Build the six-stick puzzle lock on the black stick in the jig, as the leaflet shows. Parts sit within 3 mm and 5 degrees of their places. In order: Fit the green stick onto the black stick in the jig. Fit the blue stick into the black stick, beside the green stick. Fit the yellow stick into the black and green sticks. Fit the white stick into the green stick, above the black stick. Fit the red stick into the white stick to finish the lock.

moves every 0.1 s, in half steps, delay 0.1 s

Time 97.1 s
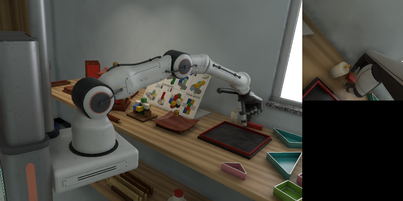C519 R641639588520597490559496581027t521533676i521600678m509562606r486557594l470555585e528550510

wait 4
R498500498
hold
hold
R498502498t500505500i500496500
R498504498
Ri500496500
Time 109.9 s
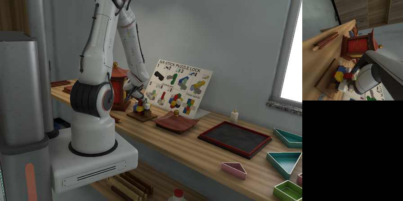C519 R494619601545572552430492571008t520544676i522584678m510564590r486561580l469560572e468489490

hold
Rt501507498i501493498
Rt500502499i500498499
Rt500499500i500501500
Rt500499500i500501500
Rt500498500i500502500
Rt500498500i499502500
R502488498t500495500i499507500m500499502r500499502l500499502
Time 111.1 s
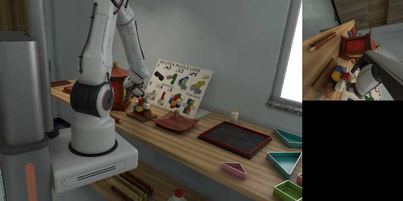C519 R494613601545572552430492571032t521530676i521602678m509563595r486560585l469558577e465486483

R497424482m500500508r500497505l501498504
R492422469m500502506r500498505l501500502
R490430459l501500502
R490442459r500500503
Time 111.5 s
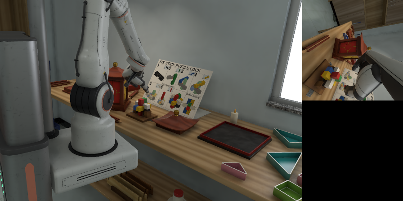C519 R493597596545572552430492571043t521522676i521611678m509562604r486557591l470556583e458484466

R493454465
R495468473
R497478482
R498490492
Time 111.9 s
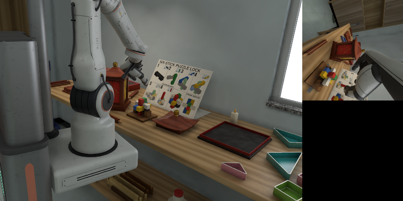C519 R491588590546572552430492571043t521522676i521611678m509562605r486557594l470556584e453484455

hold
R500500498
hold
hold
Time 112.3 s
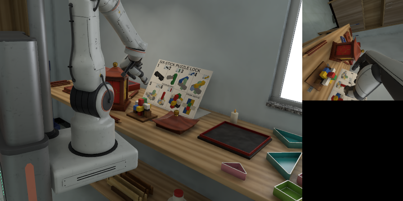C519 R491587589546572552430492571043t521522676i521611678m509562605r486557594l470556584e453484455

hold
hold
hold
hold
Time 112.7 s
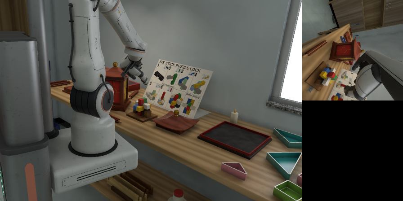C519 R491587589545572552430492571043t521522676i521611678m509562605r486557594l470556584e453484455

hold
hold
hold
hold
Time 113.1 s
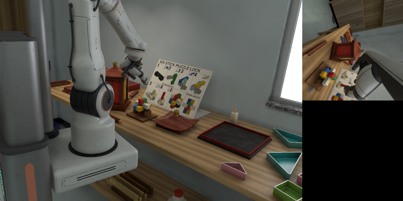C519 R491587589545572552430492571043t521522676i521611678m509562605r486557594l470556584e453484455

done
